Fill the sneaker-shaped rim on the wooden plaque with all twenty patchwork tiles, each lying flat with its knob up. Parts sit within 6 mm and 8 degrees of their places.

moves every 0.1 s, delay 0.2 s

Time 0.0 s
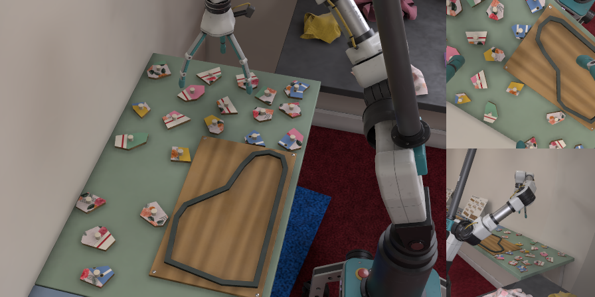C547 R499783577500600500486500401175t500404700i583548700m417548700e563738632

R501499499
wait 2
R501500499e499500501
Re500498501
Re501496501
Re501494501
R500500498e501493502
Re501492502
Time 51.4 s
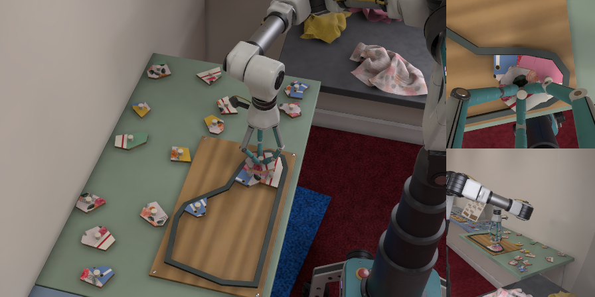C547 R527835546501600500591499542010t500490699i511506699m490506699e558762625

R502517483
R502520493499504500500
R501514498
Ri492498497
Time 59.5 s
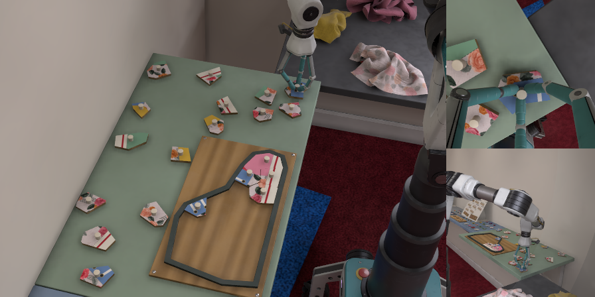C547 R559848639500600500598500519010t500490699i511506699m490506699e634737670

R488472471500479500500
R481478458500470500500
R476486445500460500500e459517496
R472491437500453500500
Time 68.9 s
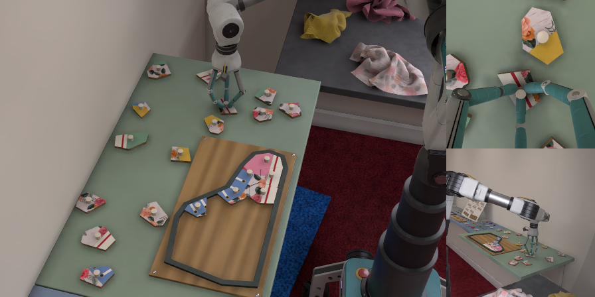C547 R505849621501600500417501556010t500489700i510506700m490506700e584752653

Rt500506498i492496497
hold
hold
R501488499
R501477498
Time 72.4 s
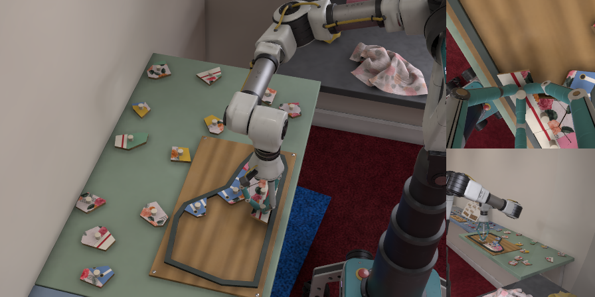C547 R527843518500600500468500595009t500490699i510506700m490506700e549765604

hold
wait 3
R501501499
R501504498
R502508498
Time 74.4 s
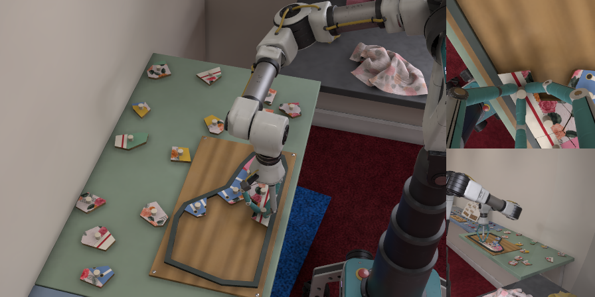C547 R528847519500600500469500595016t500486700i513507700m488508700e549767604

hold
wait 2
R501490499t500497500i502501500m498501500
R501480501
R502474506
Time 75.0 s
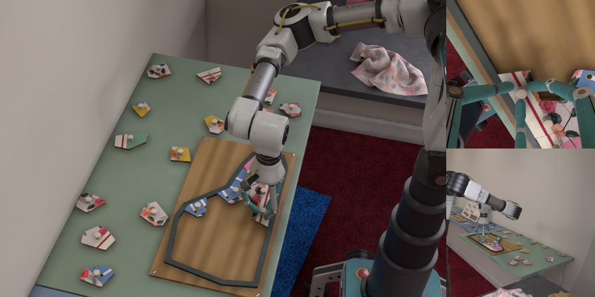C547 R528847519500600500469500595024t500482700i516509700m484509700e549767604

R504474514500502500500
R508481528500504500500
R512487542500507500500
R515492556500508500500
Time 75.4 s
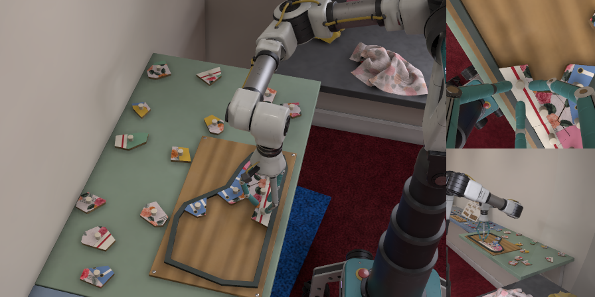C547 R528839521500600500470500595028t500479700i518510700m482510700e550763609

R517494566500510500500
R519496571500510500500
R520497573500511499500
R520497573501511499500
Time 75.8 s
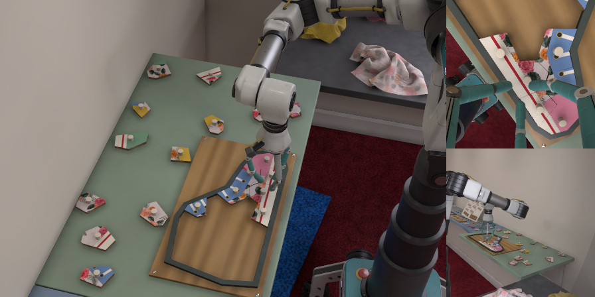C547 R533836541499600500480500598028t500479700i518510700m482510700e560760629

R520497572501511499500
R520498572501511500500
R520498572501510500500
R520499572500510500500
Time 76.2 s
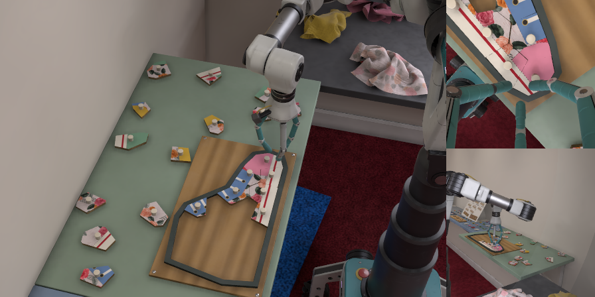C547 R540836566500600500492500600028t500479700i518510700m482510700e578756649

R519500573500511499500
R519501573500511499500
R519501571501511500500
R518502565501509500500
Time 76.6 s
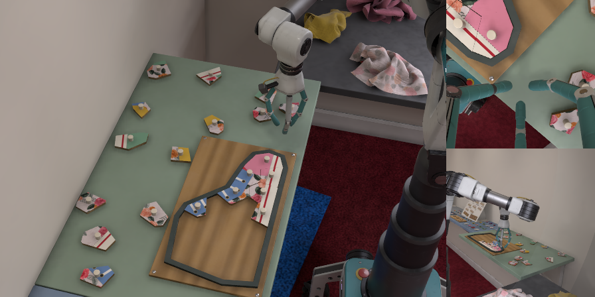C547 R547836594500600499506501600028t500479700i518510700m482510700e601749662

R516503556501508500500
R511509541500506500500
R507515527500504500500
R504517513
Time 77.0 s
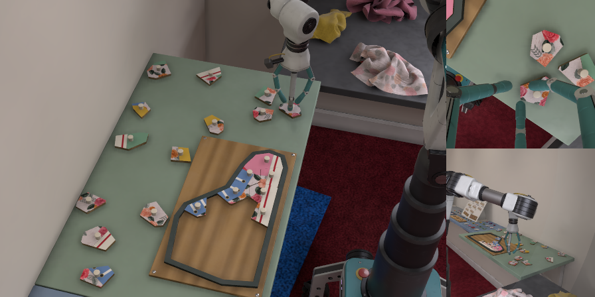C547 R552837612500600500515500599028t500479700i518510700m482510700e619742668

R502516505
R501510500
hold
hold
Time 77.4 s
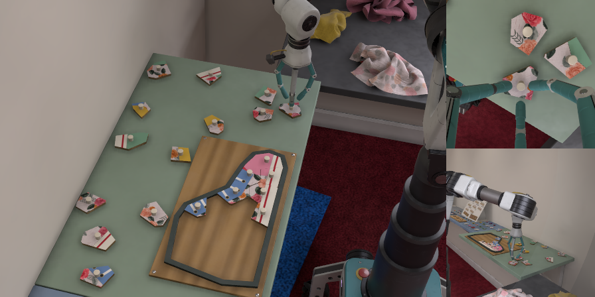C547 R553843618500600500518500598028t500479700i518510700m482510700e621743668

hold
R502505499
R502512499t500501500i498499500m502499500
R502515499t500505499i493496498m507496498
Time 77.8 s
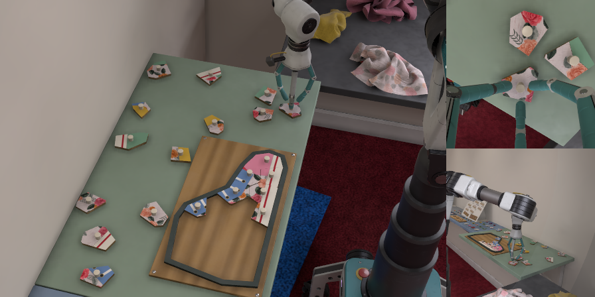C547 R553844618500600500518500598028t500479700i518510700m482510700e621743668

R501513499t500502500i499499500m501499500
R500508499
hold
Ri501501500m499501500
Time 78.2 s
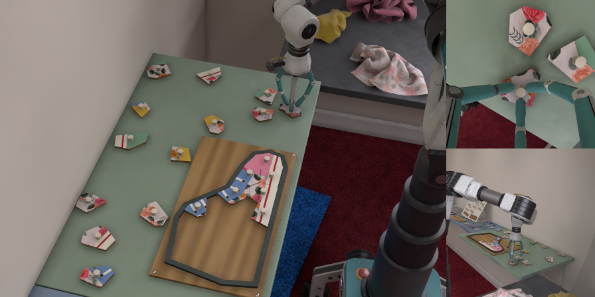C547 R553849618500600500518500598022t500482699i515508700m485509700e620745668

R501499499
Rt500505500i495497500m505497500
Ri495497500m505497500
Rt500505500m505497500
Rt500505500i495497500m505497500
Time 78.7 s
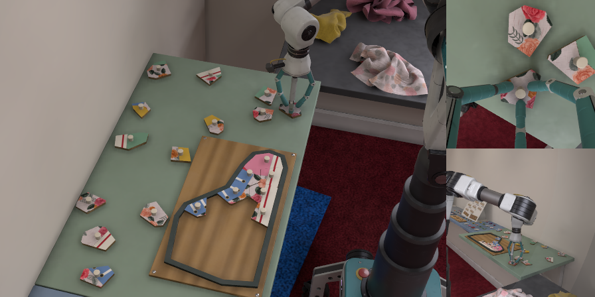C547 R553849618500600500518500598019t500484700i514508700m486508700e620745668

Rt500505500i495497500m505497500
Rt500501500i499500500m501499500
Rt500504498i494497497m506497497
Rt500506497i492495496m508495496
hold
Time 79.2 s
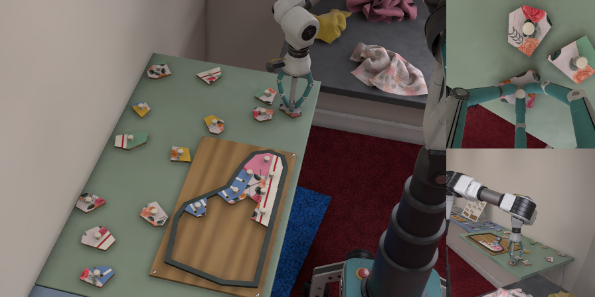C547 R553849618500600500518500598011t500488700i510506700m490506700e620745668

Ri493496497m507496497
hold
hold
R501488499
R500477498
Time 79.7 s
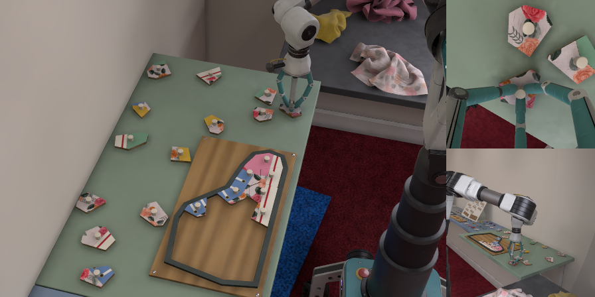C547 R553849618500600500518500598009t500488699i510506699m491505699e620745668

R498469493501497500500
R495468485501492500500e494491501
R490472470500483500500e480498497
R484477457500475500500
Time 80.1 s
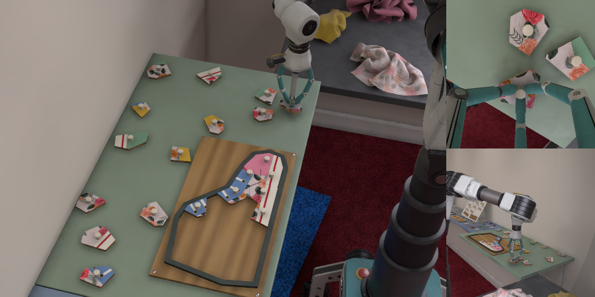C547 R553843617500600500516500599009t500489699i510506699m491505699e620743668

R480485444500467500500
R476491435501462500500
R474494430501459500500
R473495428500458500500
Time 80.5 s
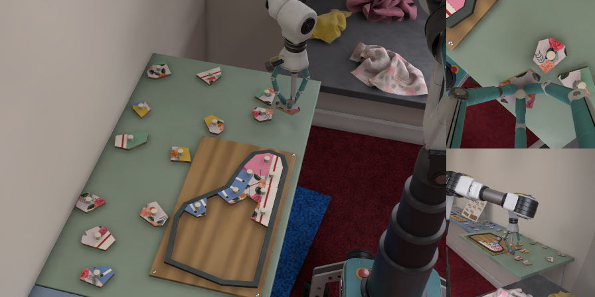C547 R548836602500600500487500599009t500489699i510506699m491505699e605746664

R474496428500458500500
R474497428500458500500e436511458
R474498428500458500500e438508453
R473498428500457501500
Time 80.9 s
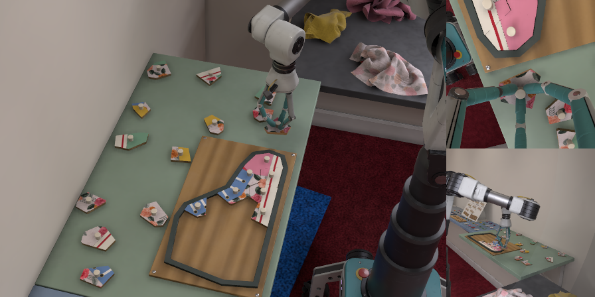C547 R538835579500600500441500581009t500489699i510506699m491505699e581753651

R473499428500457501500
R473499428500457501500
R474500428500458500500
R474501429500458500500
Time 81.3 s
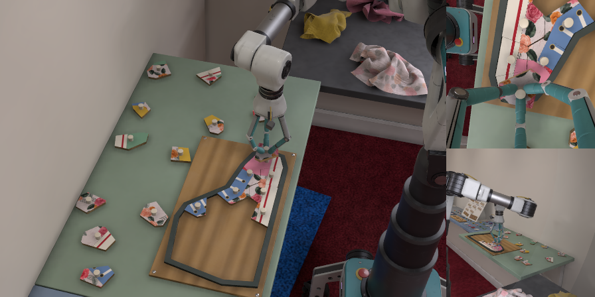C547 R528834555500600500410500543009t500489699i510506699m491505699e561754633

R476501435499462501500
R480503444499467501500
R486507459499476501500
R491512473500484501500
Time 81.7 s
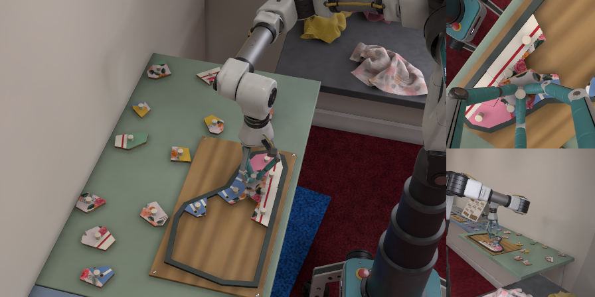C547 R519835532500600500400500497009t500489699i510506699m491505699e548755613

R495517485500491501500
R498519493
R500515498
hold
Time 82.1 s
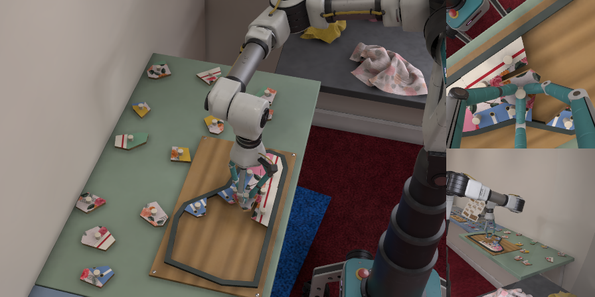C547 R516840523500600500402500478009t500489699i510506699m491505699e546757605

hold
hold
hold
R501502499500501500500
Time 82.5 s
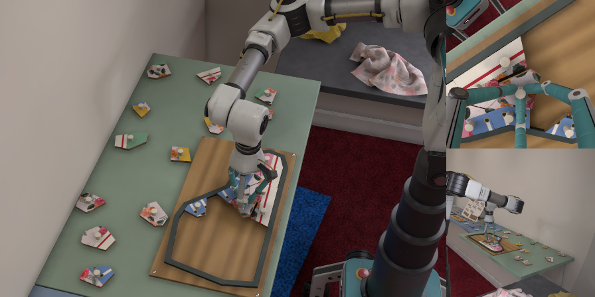C547 R516843523499600500403499477009t500489699i510506699m491505699e546758605

R501505499i493495497
R501508499500501500500
R501509499
R502508500
R504506502
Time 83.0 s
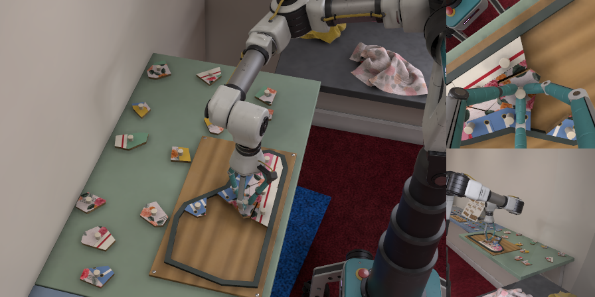C547 R516845523500600500402500478009t500488699i510505699m491505699e547759605

R504503502
Rt500504499i495496498m505496498
R502500500t500501500i498499500m502499500
Rt500499500i501500500m499500500
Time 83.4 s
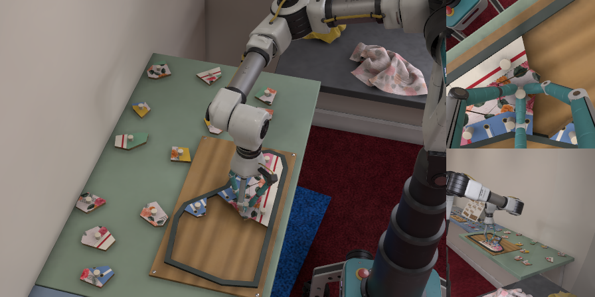C547 R517847524499600500402499478009t500488699i510505699m491505699e547760606

Rt500499500i501501500m499501500
Rt500498500i502501500m498501500
Rt500498500i502501500m498501500
Rt500496500i503502500m497502500
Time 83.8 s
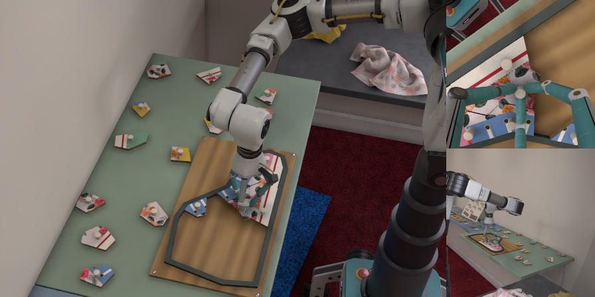C547 R517847524500600500402499478014t500486699i512507700m489506700e547760606

Ri503502500m496502500
hold
Rt500499500
hold
hold
